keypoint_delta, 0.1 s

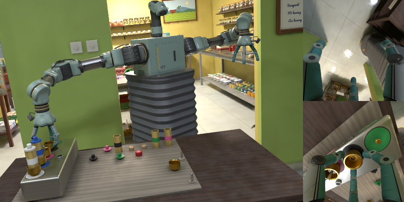R -501 436 1192, 0 100 0, 85 -1 53, 51, tips 0 -34 147, 29 17 146, -29 17 147. L 553 223 1756, 0 100 0, -36 0 -93, 142, tips 0 82 147, 71 -41 147, -71 -41 147. Base. Camera 561, -2 23 97, 100 10 0

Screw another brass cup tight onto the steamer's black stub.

R500499500530501479470501522t500500500i500500500m500500500 L500500500500500500500500500 B500500500
